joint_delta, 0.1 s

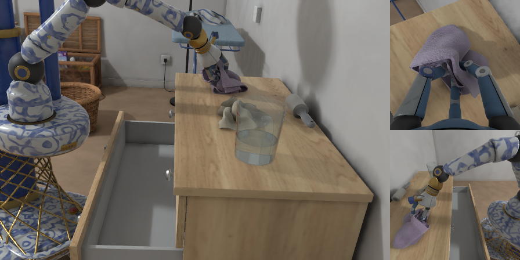R joints -48 35 0 78 42 40 37, 421 568 377, 2 67 -74, 97 -21 -16, 9, tips 0 -11 147, 12 7 148, -11 7 146. Torso joints 323. Camera 1305 -569 781, -60 69 -41, 73 68 7

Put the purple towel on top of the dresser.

R507494512533512477478534t500472499i521513499m478513500
